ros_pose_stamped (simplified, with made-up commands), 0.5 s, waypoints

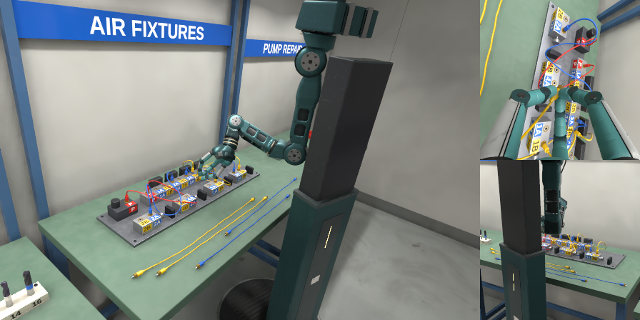R 256 295 170, 25 61 -75, 94 2 33, 6, tips 0 -15 152, 5 3 149, -11 6 151. Base. Camera -656 835 730, 72 -56 -41, -57 -81 12
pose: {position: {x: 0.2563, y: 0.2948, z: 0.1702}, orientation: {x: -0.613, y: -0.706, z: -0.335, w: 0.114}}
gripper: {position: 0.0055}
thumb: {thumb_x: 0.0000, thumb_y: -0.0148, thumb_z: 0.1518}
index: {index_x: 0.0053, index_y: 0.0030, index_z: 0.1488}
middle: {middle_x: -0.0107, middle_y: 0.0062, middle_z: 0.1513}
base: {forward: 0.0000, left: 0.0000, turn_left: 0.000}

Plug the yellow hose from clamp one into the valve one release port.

pose: {position: {x: 0.3406, y: 0.2748, z: 0.0899}, orientation: {x: -0.708, y: -0.668, z: -0.222, w: 0.053}}
gripper: {position: 0.0000}
thumb: {thumb_x: 0.0000, thumb_y: -0.0065, thumb_z: 0.1487}
index: {index_x: 0.0023, index_y: 0.0016, index_z: 0.1475}
middle: {middle_x: -0.0011, middle_y: 0.0006, middle_z: 0.1469}
base: {forward: -0.0001, left: 0.0000, turn_left: 0.000}
